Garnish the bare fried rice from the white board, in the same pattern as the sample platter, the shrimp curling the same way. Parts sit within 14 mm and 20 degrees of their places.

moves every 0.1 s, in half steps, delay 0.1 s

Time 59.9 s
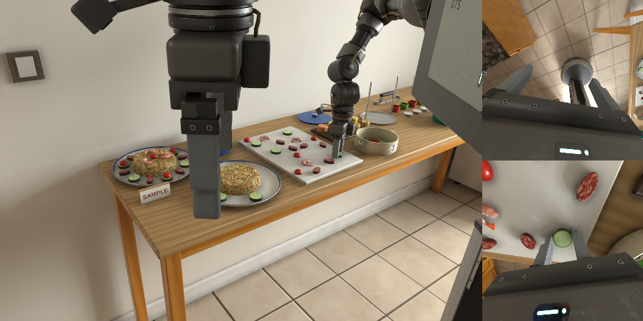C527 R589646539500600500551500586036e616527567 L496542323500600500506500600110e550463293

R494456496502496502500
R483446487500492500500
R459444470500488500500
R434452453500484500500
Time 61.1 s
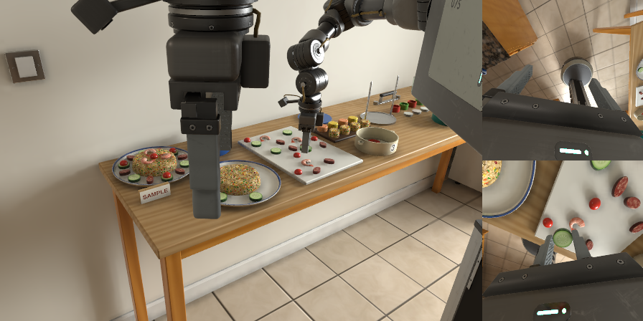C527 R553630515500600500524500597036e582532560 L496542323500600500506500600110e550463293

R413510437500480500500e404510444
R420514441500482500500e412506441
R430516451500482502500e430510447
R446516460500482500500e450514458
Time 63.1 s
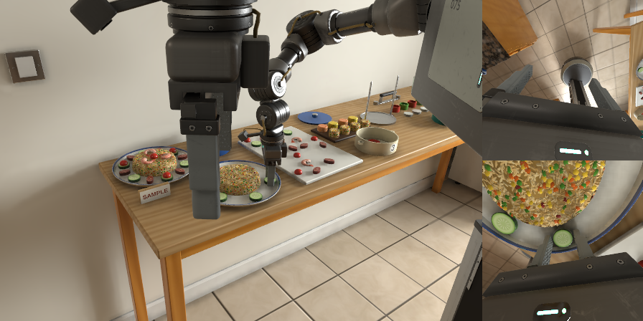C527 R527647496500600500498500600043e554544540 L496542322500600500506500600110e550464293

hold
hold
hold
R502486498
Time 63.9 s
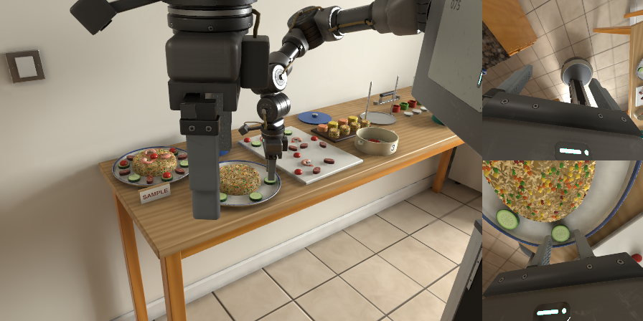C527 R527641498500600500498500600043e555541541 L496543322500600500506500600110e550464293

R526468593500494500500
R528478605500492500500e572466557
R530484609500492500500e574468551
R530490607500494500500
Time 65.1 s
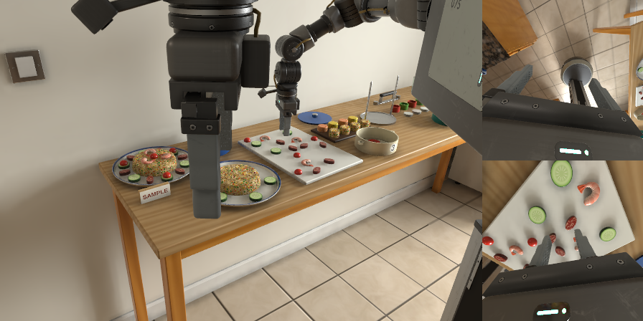C527 R545634562500600499484501599046e593528564 L496542323500600500506500600110e550463293

R528508603502494500500
R523510587502494500500
R519510569500494500500
R512510546500494500500
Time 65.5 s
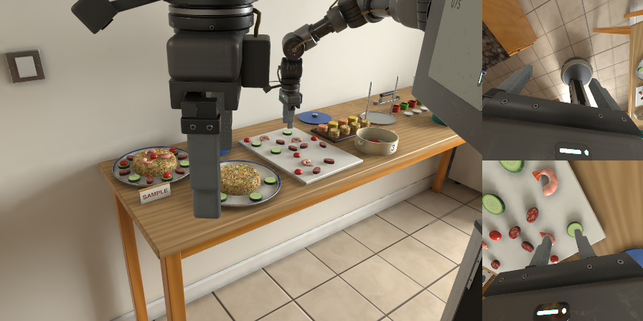C527 R550635582500600500480500598046e597528565 L496542323500600500506500600110e550463293

R507510528
R502506512502498502500
hold
hold
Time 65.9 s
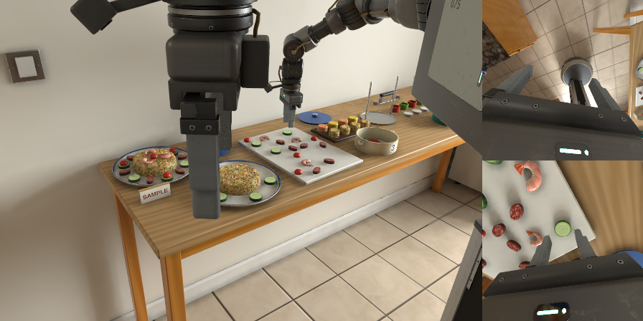C527 R552637587500600500478500597046e596530565 L496542323500600500506500600110e550463293

hold
hold
R498518500500500498500e482504495
R496536500
R494542500
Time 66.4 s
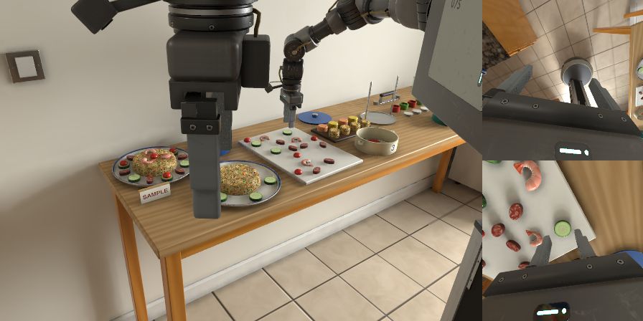C527 R552638587500600500478500598046e595530565 L496542323500600500506500600110e550463293

R498538500500500500497
R500524500
R502512498
hold
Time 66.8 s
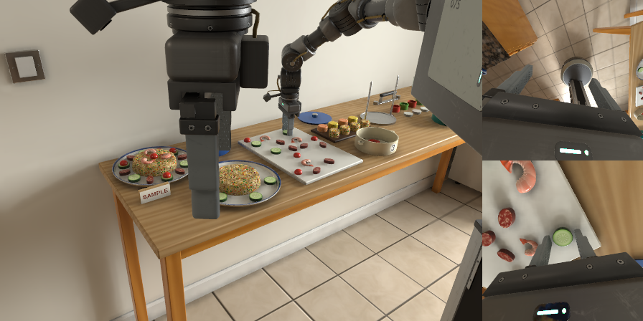C527 R551646587501600500478500597045e590534563 L496543323500600500506500600110e550463293

R500500500500500500497
hold
R500500500500500500497
hold
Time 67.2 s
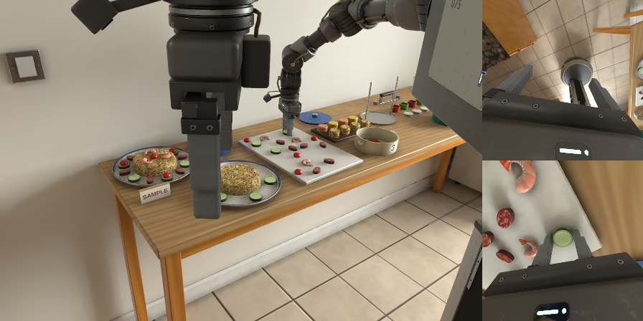C527 R551646587500600500478500597040e590534563 L496542323500600500506500600110e550463293

R500500500500500500497
hold
hold
R502488500
R500474498
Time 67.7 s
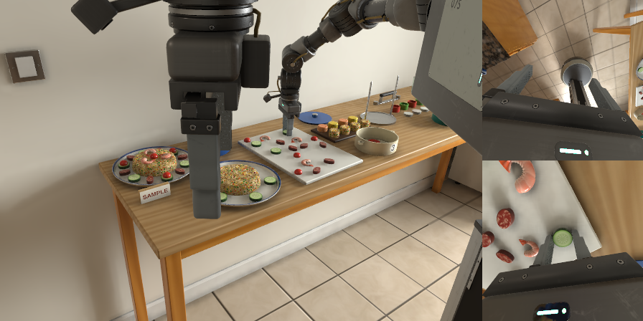C527 R551646587500600500478500597036e590534563 L496542323500600500506500600110e550463293

R493460486500494502500
R483452469500488500500
R470456443500480500500
R457466420500474500500
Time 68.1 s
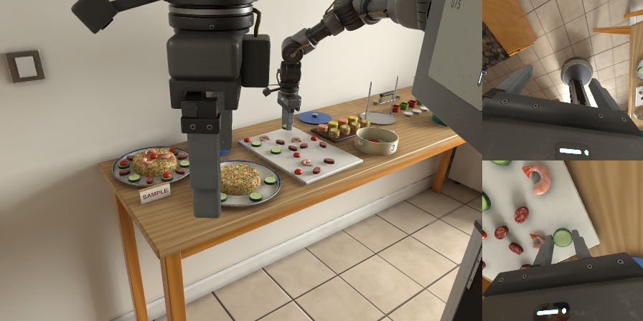C527 R549638583500600500472500596036e593530564 L496542323500600500506500600110e550463293

R450476406500472500500
R446482404500472500500
R448488404500470500500
R448490404498470500500e443498482
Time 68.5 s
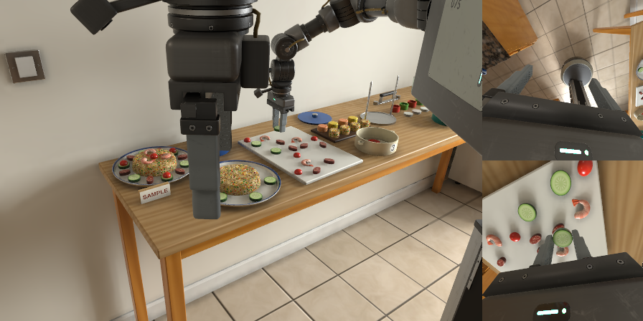C527 R539633564500600501453499589036e590528563 L496543323500600500506500600110e550463293

R450494404498470498500e437494476
R450496404500472498500e435500473
R450498402500472500500
R448500404500472500500
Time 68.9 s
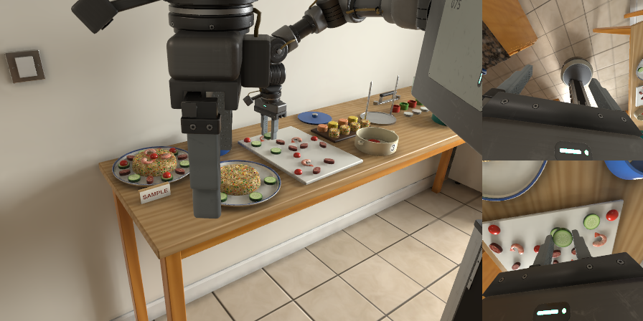C527 R528632544500600500436500577036e578528559 L496542323500600500506500600110e550463293

R450504404498470500500
R452508410498470500500
R459508422500472500500
R468508439500474500500
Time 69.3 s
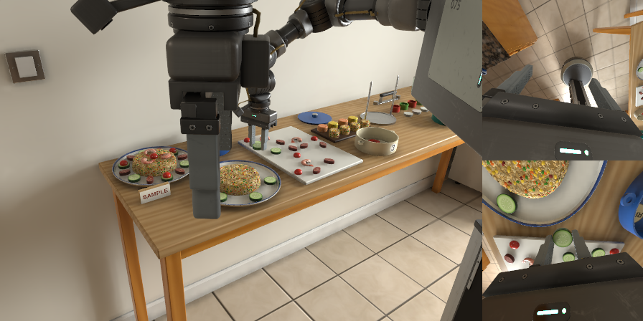C527 R518633525500600500421500561036e564530551 L496542323500600500506500600110e550463293

R478510459500478500500
R487512476500484502500
R496508490500490502500
hold
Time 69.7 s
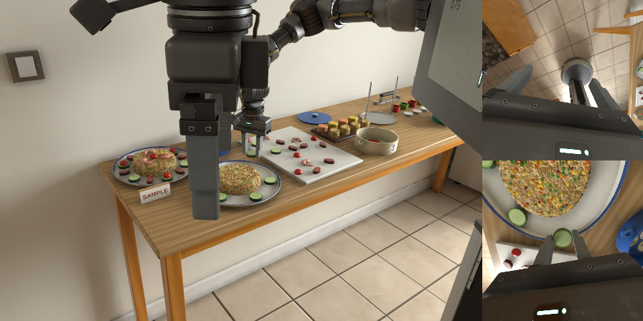C527 R513635517500600500413500549036e556532545 L496543322500600500506500600110e550463293

hold
R500500500
hold
R500514500
R500538500
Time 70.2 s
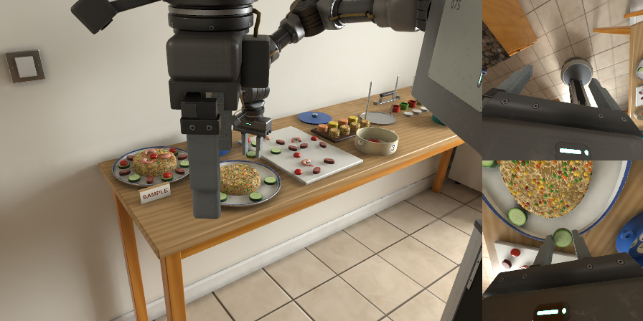C527 R513635517500600500413500549036e556532545 L496542323500600500506500600110e550464293

R502552500500500498500
R500550500
R500536500
R500518500
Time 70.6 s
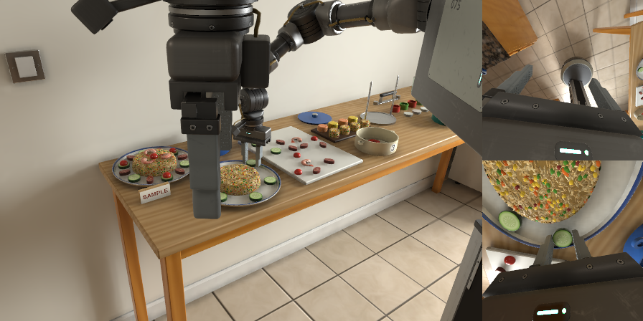C527 R513644517501600500413501549036e554537542 L496542323500600500506500600110e550464293

R500506500500500502507
hold
hold
R500498500
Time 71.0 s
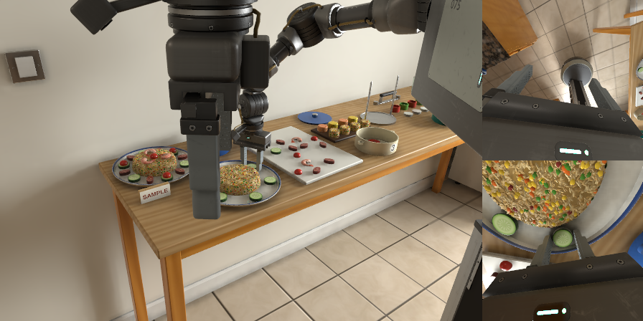C527 R513647517500600500413500549043e554539542 L496542322500600500506500600110e550464293

hold
hold
hold
R502494500
R502486502
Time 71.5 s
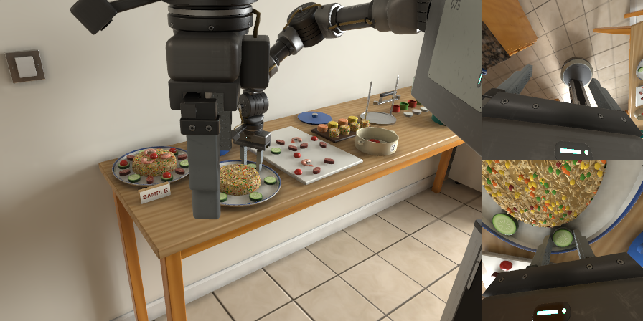C527 R513647517500600500413500549043e554539542 L496542323500600500506500600110e550464293

R500476502
R500468506
R503462518500508498500e509472514
R505464532500516498503e517472519
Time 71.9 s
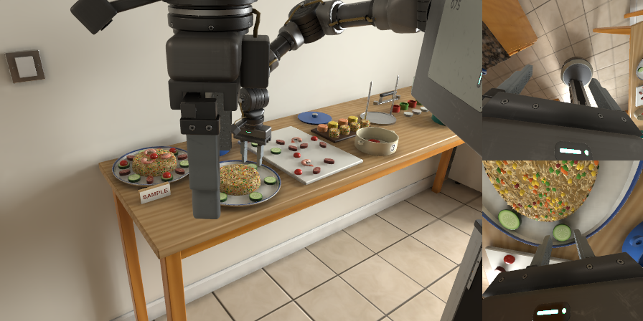C527 R514641518500600500413500549043e555536543 L496542323500600500506500600110e550464293

R506470546500524500500e523480523
R508480554500532500500e529486525
R508484558500536500500
R508490556500536500500
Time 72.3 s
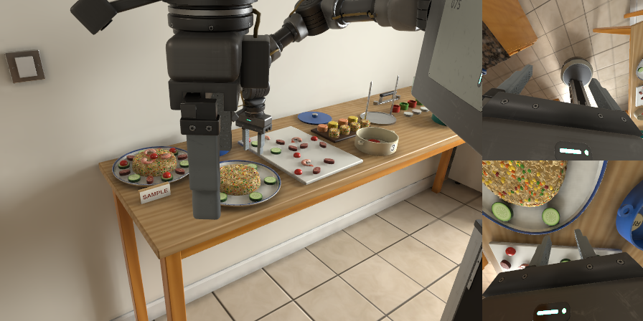C527 R515636527500600500424500565046e560532548 L496542323500600500506500600110e550463293

R508492556500536500500
R508494558500536500500
R508496556500536500500
R508498556500536500500
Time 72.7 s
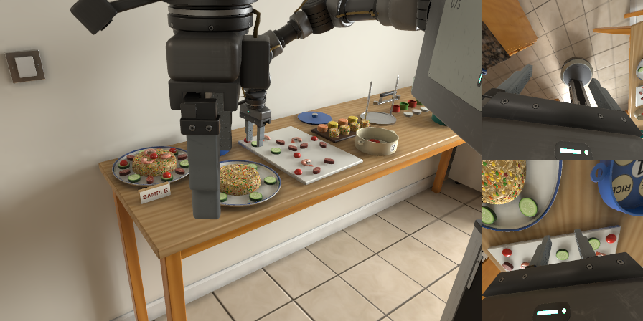C527 R517634539500600500443501582046e565531552 L496543323500600500506500600110e550463293

R508500558500536500500
R508502558500536500500
R508506556502536500500
R508508554502536500500
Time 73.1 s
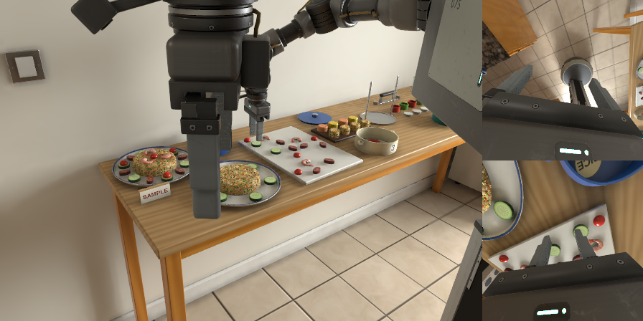C527 R518634551500600499467501594046e569531554 L496542323500600500506500600110e550463293

R506508546500536500500
R505508536500534500500
R503510522500528500500
R502510512502520500500
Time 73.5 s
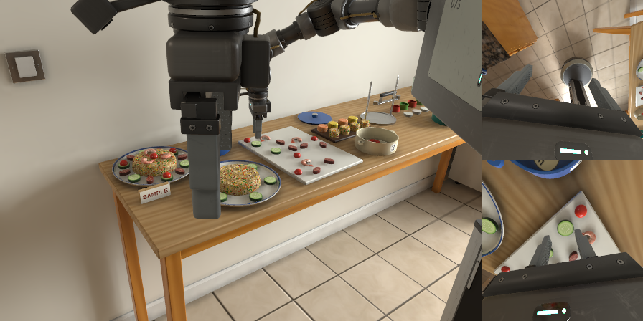C527 R520636560500600499491501600046e571533555 L496542323500600500506500600110e550463293

R500506504502510500500
R500502500500504500500
hold
hold
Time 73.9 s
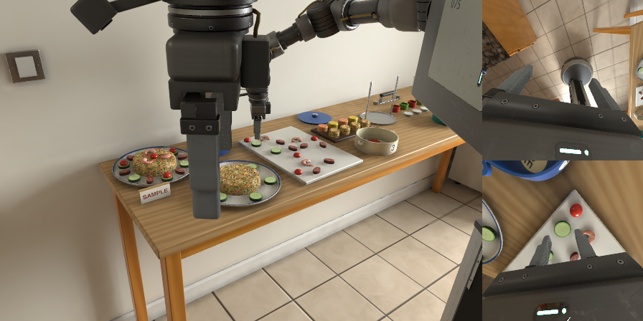C527 R520637561500600500499500600046e571534554 L496542323500600500506500600110e550463293

hold
R498516500
R496532502502500502500
R498540500
R500536500500500500497
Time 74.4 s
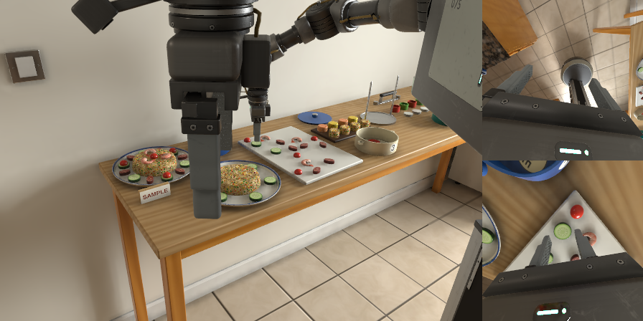C527 R519641561500600500499500600046e570536553 L496542323500600500506500600110e550463293

R500524500500500500496
R500512500
R500502498500500500497
hold
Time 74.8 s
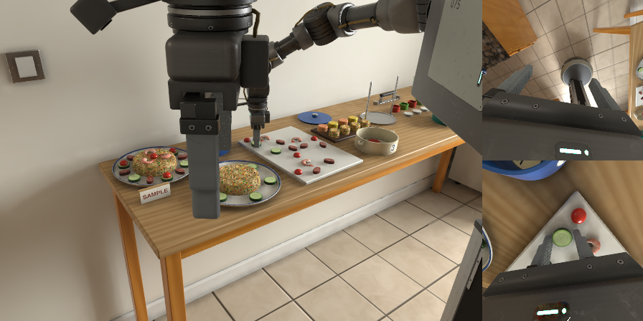C527 R519646561500600500499500600042e568540552 L496542323500600500506500600110e550463293

R500500500500500500497
hold
R500500500500500500497
hold
hold
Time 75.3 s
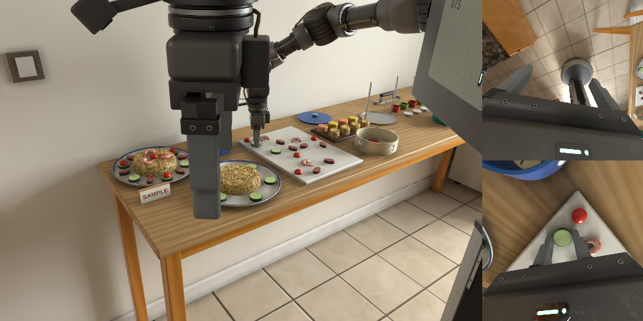C527 R519646561500600500499500600036e568540552 L496542323500600500506500600110e550463293

R500492500
R500484500
R498468496500506500500
R497458486500514500500
R491456466500526500500
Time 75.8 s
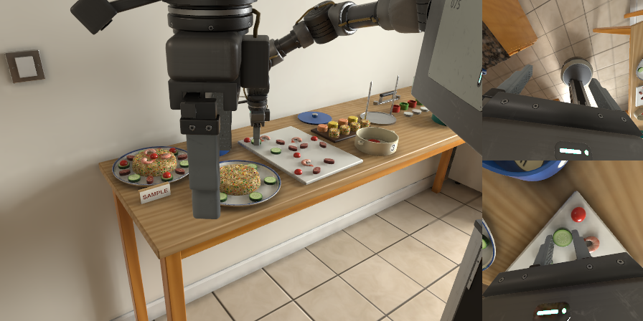C527 R519643560500600500500500600036e569538553 L496542323500600500506500600110e550463293

R484462445500532500500
R475472433500536500500
R471478427500536500500e471492485
R465486427500536500500
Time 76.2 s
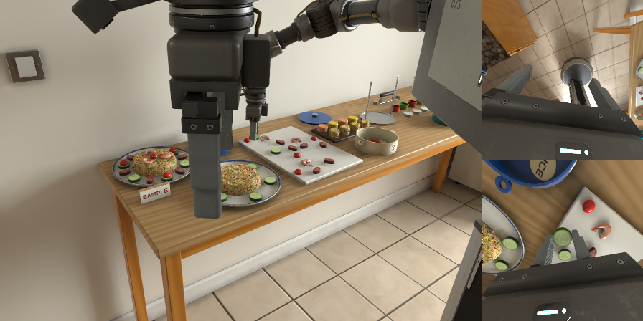C527 R516635551500600500521500598036e569535553 L496542323500600500506500600110e550463293

R463488429500536500500
R459494432498536500500
R455496436498536500500
R451498438500536500500
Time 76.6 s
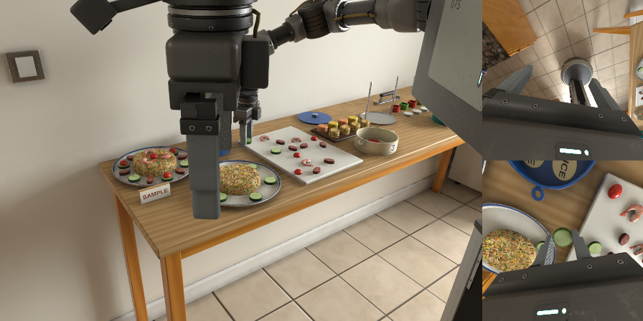C527 R508632536500600500546500589036e561535548 L496542323500600500506500600110e550463293

R450500440500536498500
R446504442500536500500
R446506448500536500500
R452508458500536500500
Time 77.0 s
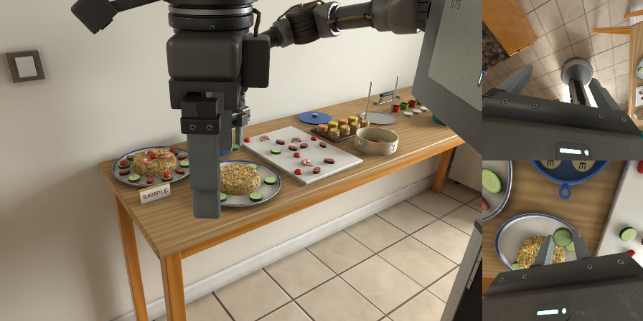C527 R498633524500600500567500574036e550538538 L496542323500600500506500600110e550463293

R463510467500534500500
R475512481500528500500
R486510491500520502500
R494506496500512502500
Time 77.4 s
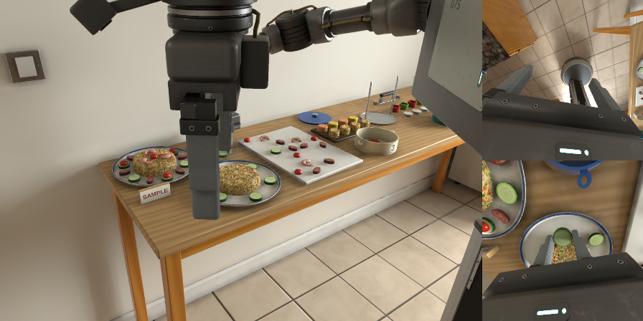C527 R489635517500600500583500556036e543541529 L496543322500600500506500600110e550463293

hold
hold
hold
R500524502
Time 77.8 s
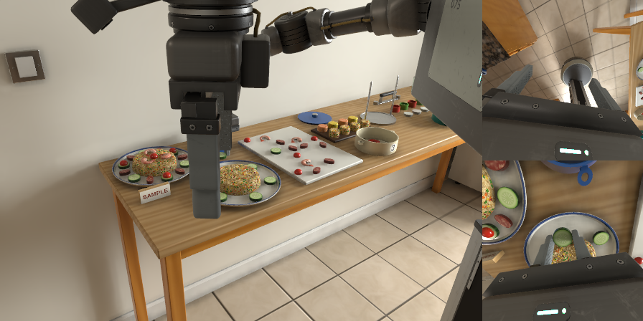C527 R488635516500600500586500551036e543542528 L496542323500600500506500600110e550463293

R500548502500500498500
R500556500
R498546500
R500528500
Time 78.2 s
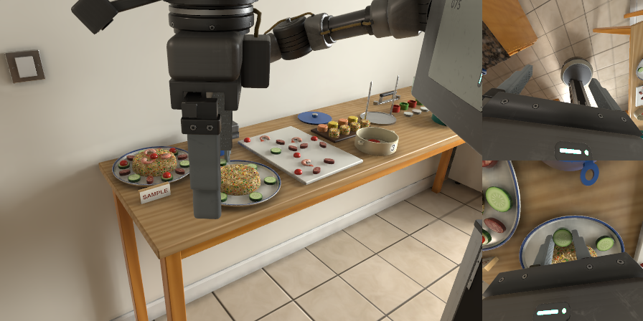C527 R488643516501600500586500551036e542546524 L496542323500600500506500600110e550463293

R502512500500500500507
R500502500
R500500500
hold
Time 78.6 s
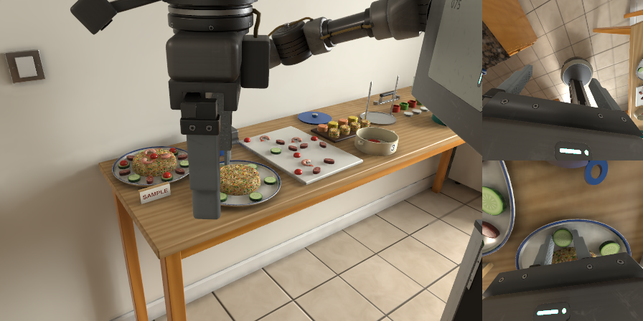C527 R488647516501600500586500551042e541549522 L496542322500600500506500600110e550463293

hold
hold
hold
hold
R500488500502500502500
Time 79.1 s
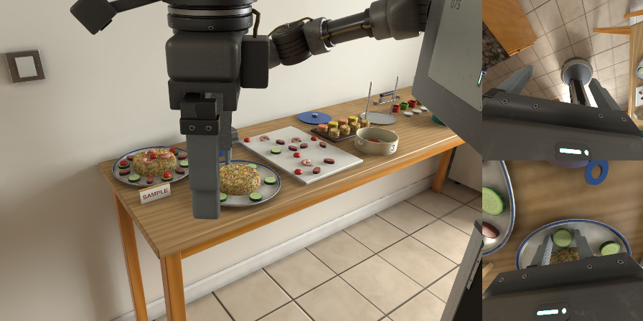C527 R488647516501600500586500551043e541549522 L496542323500600500506500600110e550463293

R502474502
R512458508500496502500
R527452517500490500503
R553454532500484500500
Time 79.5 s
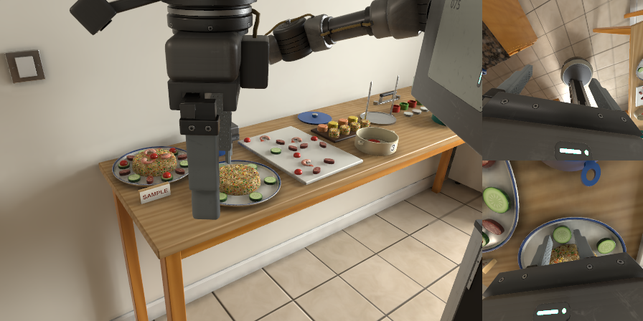C527 R489642517499600501585500552043e543546526 L496543322500600500506500600110e550463293

R576464547500480500500
R592476556498478500500
R594486558498476500500e581474579
R592494558500478498500
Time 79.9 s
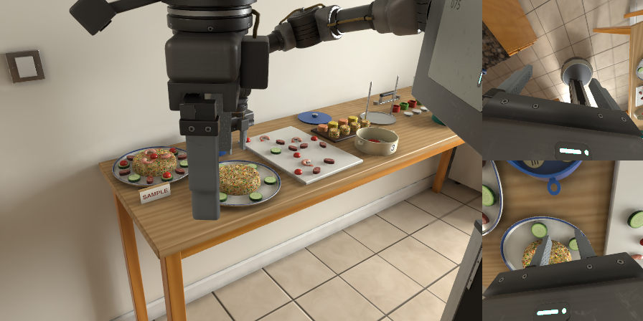C527 R503634525499600501577500563046e556540543 L496543322500600500506500600110e550463293

R592498558500478498500
R590502556500478498500
R588506553500478500500
R576510545500478500500
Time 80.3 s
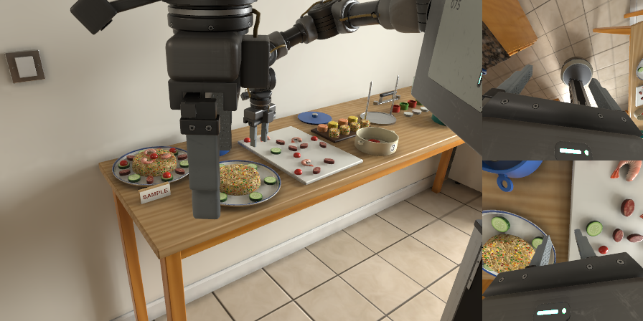C527 R522634537500600501566500575046e573536555 L496543322500600500506500600110e550463293

R560512538500478500500
R537514525500482500500
R521514513500486498500
R510510506
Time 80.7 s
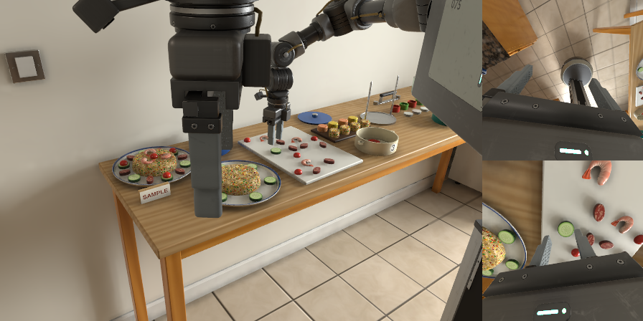C527 R535636545499600501554500584046e585534561 L496542323500600500506500600110e550463293

hold
hold
hold
R498516500
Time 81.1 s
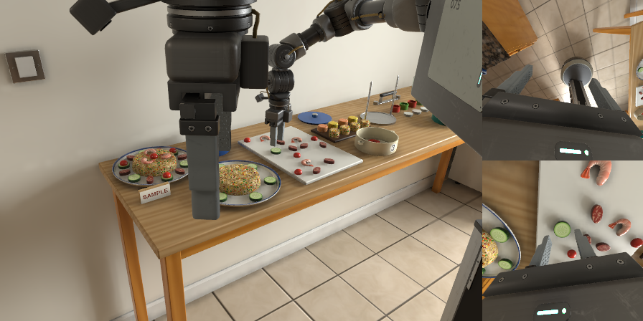C527 R536637546500600501551499586046e585535561 L496543322500600500506500600110e550463293

R496532500498500500500
R496540500
R498536502500500500497
R500524500500500502496
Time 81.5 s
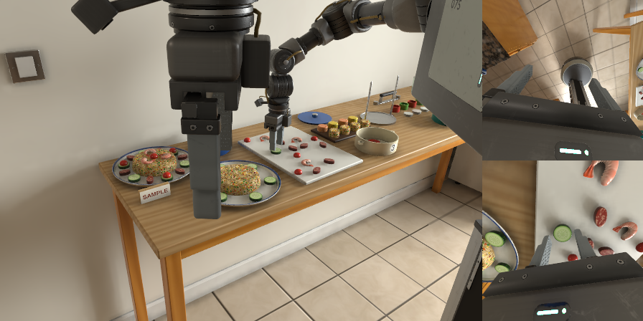C527 R536643546500600500551500586046e584537560 L496542323500600500506500600110e550463293

R502512500
R500502500500500500497
R500500500
R500500500500500500497
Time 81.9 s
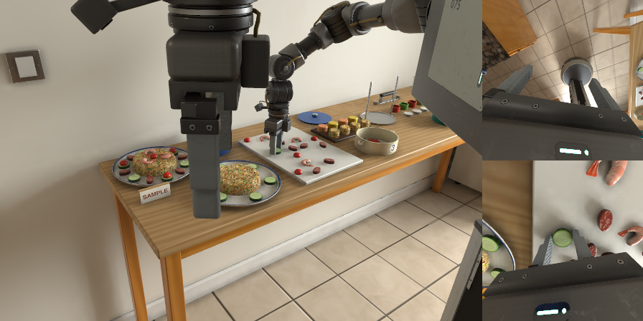C527 R536646546500600500551501586039e583539559 L496542323500600500506500600110e550463293

hold
hold
R500500500500500500497
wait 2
R500490500
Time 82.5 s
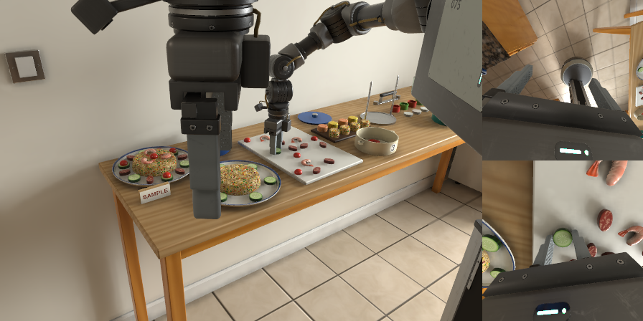C527 R536646546500600500551500586036e583539559 L496542323500600500506500600110e550463293

R498476500
R490462492502496500500
R475454479502492500500
R452458456500486500500
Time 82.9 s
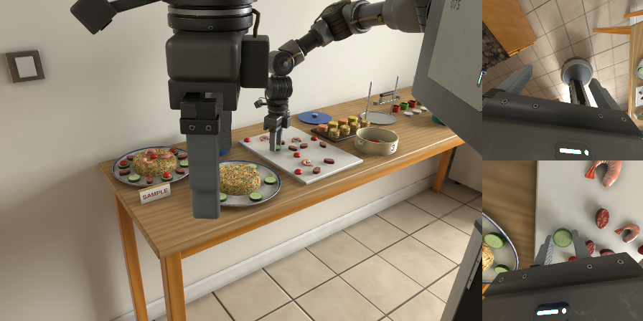C527 R535642546500600500551500586035e583537560 L496542323500600500506500600110e550463293

R434466439500482500500e437494472
R421476429500482498500e422496461
R417482429500482498500e414500451
R417488427500480500500
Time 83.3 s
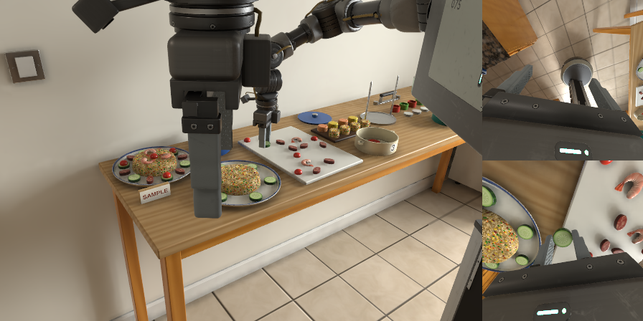C527 R523634535500600500541500591035e572536555 L496542323500600500506500600110e550463293

R419490427500480500500
R421494429500480500500
R419496429500480500500
R419498429500482500500
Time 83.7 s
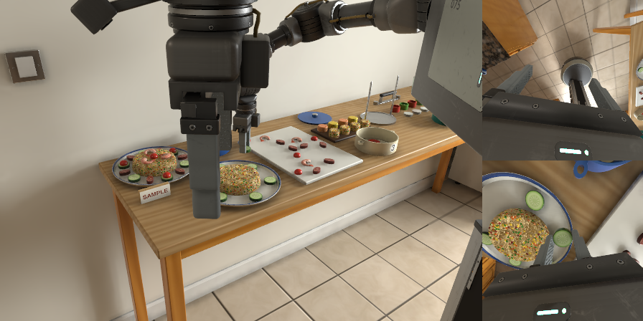C527 R506632520500600500527500596035e555537543 L496542323500600500506500600110e550463293

R419500427500482500500
R419502429500480502500
R425506433500480502500
R436508441500480502500
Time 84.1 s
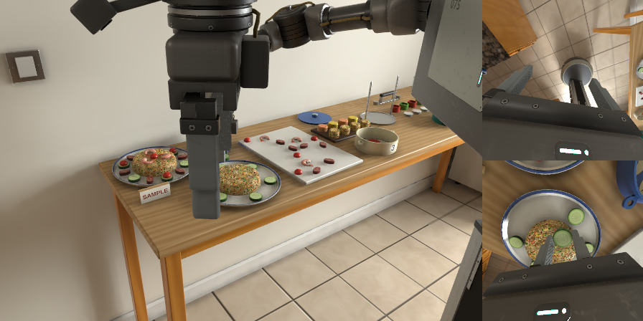C527 R489632505500600500514500599035e540538525 L496543323500600500506500600110e550463293

R448510454502482500500
R465510471502486500500
R479510483500490502500
R492508492500494502500
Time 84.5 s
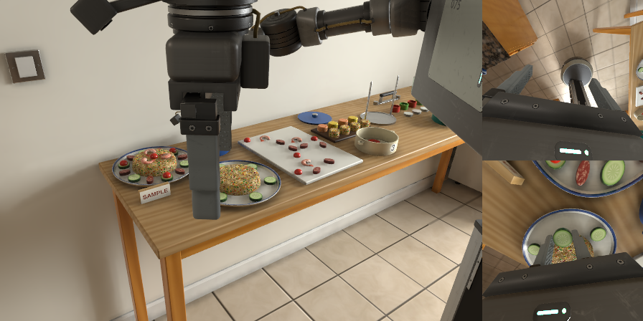C527 R477634495500600501501499600035e531540508 L496543322500600500506500600110e550463293

hold
hold
hold
hold
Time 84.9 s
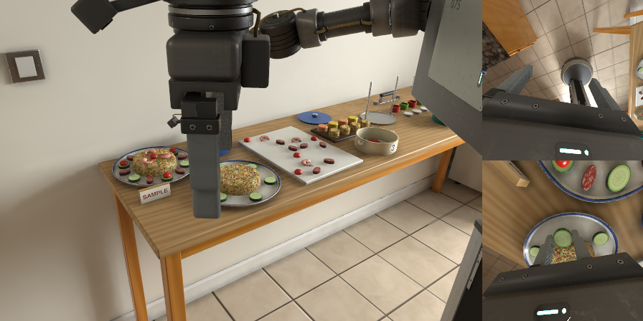C527 R476635494500600501498499600035e530540506 L496542323500600500506500600110e550463293

R502526498498500500500
R502550498
R502556500
R498544500500500500500
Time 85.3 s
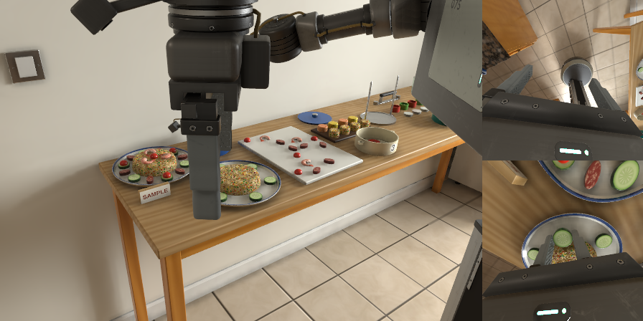C527 R477640494500600500498500600035e530544504 L496542322500600500506500600110e550463293

R500528500
R502512500500500500507
R500502500500500500500
R500500500
